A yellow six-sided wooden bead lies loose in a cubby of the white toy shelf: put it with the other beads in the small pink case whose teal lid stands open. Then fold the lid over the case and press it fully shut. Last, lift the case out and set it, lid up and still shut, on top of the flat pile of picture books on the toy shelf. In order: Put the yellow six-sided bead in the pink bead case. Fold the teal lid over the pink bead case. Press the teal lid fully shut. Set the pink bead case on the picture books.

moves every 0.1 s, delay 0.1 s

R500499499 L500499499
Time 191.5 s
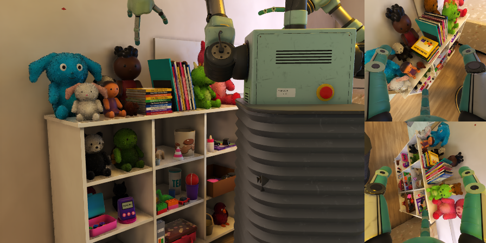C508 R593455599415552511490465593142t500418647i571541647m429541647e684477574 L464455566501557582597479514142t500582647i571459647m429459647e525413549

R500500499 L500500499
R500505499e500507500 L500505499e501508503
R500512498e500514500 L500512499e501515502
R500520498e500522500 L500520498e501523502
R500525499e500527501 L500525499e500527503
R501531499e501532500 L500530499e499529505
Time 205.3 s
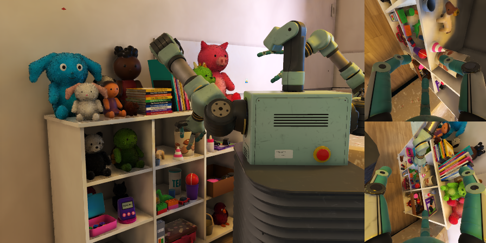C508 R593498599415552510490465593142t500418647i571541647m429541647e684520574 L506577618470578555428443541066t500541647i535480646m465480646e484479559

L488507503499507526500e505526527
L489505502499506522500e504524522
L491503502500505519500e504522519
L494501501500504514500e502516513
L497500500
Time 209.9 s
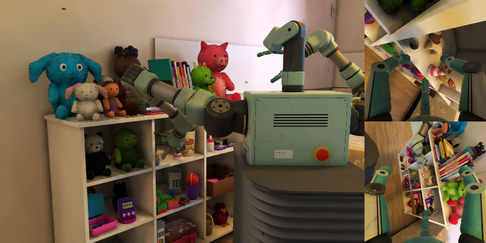C508 R593498599415552510490465593142t500418647i571541647m429541647e684520574 L482588623461566564449426545072t500544647i538478646m462478646e463501557

L497494532491485504500e541488535
L496493531490487503500e533497529
L496494527491489502500e523504522
L497496520493493501500
L498497511
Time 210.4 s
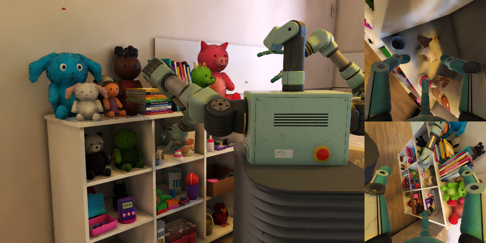C508 R593498599415552510490465593142t500418647i571541647m429541647e684520574 L480586636447571546444430544072t500544647i538478646m462478646e476499569

hold
hold
hold
hold
L494505501498502501500
L489511504496504502500
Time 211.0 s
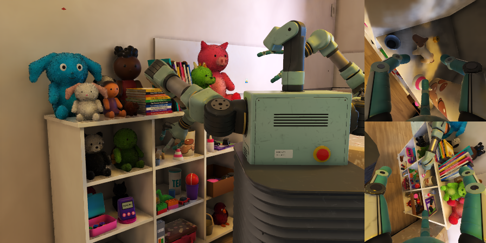C508 R593498599415552510490465593142t500418647i571541647m429541647e684520574 L480586638446572543443431545072t500544647i538478646m462478646e477500569

L485517506495506502500t500494499i493504499m507504499
L486518508495506502500t500498500i498501500m502501500
L488517507497505501500t500492498i490506498m510506498
L491514506498503500500t500501501i502499501m499499501
L494512505499502500500t500502501
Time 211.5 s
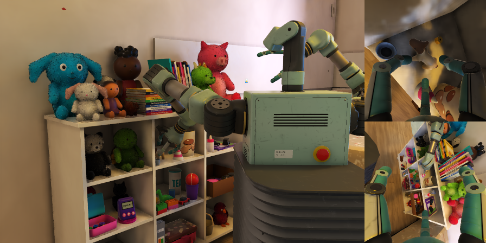C508 R593498599415552510490465593142t500418647i571541647m429541647e684520574 L474593641447574542449433553058t500538645i531482645m468482645e475506571

L496510504
L497506503m498499500
hold
hold
hold
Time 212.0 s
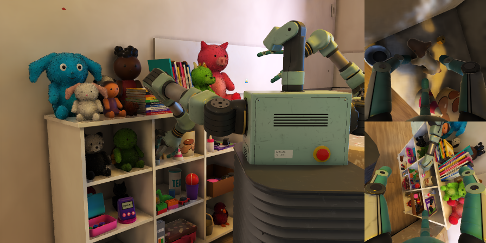C508 R593498599415552510490465593142t500418647i571541647m429541647e684520574 L473597643448574542449433554066t500541647i536479647m464479647e475508571

hold
hold
L501498499
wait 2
Lt500491500i492504500m507504500
L501498500t500488500i489506500m510506500
Lt500487500i493504500m510506500
Lt500498499i498502499m501500500
Lt500496498i496504498m502501499
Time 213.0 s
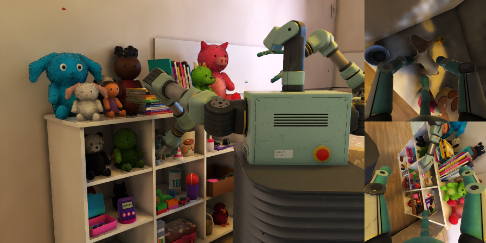C508 R593498599415552510490465593142t500418647i571541647m429541647e684520574 L473596643448574543450433554050t500534648i530481648m474485647e475508572

Lt500493497i492506496m505503497
Lt500491497i491506497m508505497
Lt500489497i490507497m508505497
Lt500492498i496504499m501501500
Li498504500m500501500
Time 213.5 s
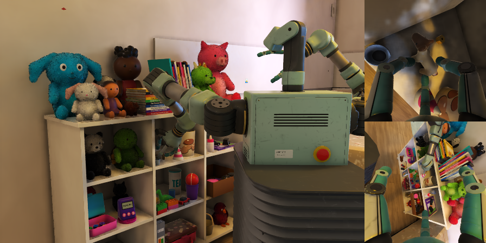C508 R593498599415552510490465593142t500418647i571541647m429541647e684520574 L473596643448574542449433554044t500534646i526484645m477486645e475508572

Li499504500m500502500
hold
L501500496500499500500
L504499492500497500500
L508498489500496499500e503499502
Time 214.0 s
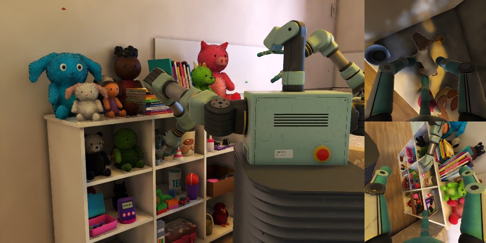C508 R593498599415552510490465593142t500418647i571541647m429541647e684520574 L473596643447574542449433554044t500533646i526484646m477486645e475507572

L510497487500495499500e505498503
L510498487500495499500m500503499e505498503
L510499487500495500500
L509501488
L509501489500497500500m501501500
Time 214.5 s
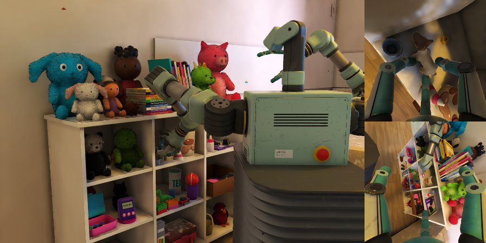C508 R593498599415552510490465593142t500418647i571541647m429541647e684520574 L477596638445574539445433550043t500532646i526486646m476488644e477505572

L507502491
hold
hold
hold
Li499501500
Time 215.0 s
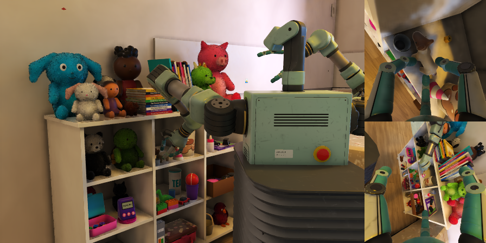C508 R593498599415552510490465593142t500418647i571541647m429541647e684520574 L479596635444574538444433549043t500532646i526486646m476488645e478505573

hold
Lt500497499
Lt500501500i500500499m500501500
Lt500501500i501499500m499499500
Lt500502500i503498500m497498500
Lt500502499i504498500m496497500
L500498499t500506500i508495501m491495501
